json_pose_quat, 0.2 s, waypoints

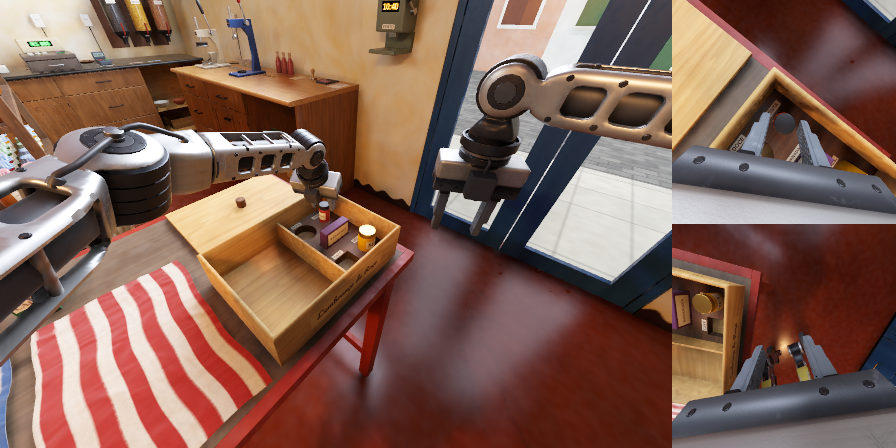R 459 -183 1002, 0 0 -100, -22 -98 0, 52. L 666 66 887, 41 -10 -91, -24 -97 -1, 39. Base. Head 3 40. Camera 125 4 1275, 76 4 -64, 5 -100 0
{"right": {"position": [0.459, -0.183, 1.002], "rotation": [0.001, 0.994, -0.110, 0.001], "gripper": 0.052}, "left": {"position": [0.666, 0.066, 0.887], "rotation": [0.023, 0.969, -0.119, 0.216], "gripper": 0.039}, "base": [0.000, 0.000, 0.000], "head": [0.052, 0.700]}

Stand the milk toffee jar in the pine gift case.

{"right": {"position": [0.459, -0.182, 1.003]}, "left": {"position": [0.655, 0.086, 0.937], "rotation": [0.024, 0.969, -0.119, 0.215]}, "head": [0.053, 0.703]}
